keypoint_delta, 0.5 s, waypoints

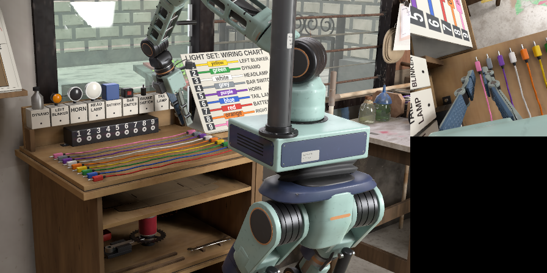R -64 458 1925, 33 91 25, 61 0 -80, 19. Camera 530, 0 26 97, 100 -1 0

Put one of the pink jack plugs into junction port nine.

R513530510511500486488500516
